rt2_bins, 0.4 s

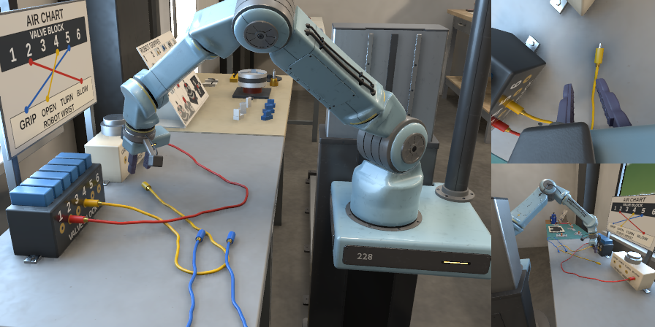R 75 -568 84, -19 -26 -95, -81 58 0, 32. Camera 1095 -186 524, -92 -11 -38, -12 99 0

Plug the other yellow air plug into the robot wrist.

0 104 134 111 129 128 88 142
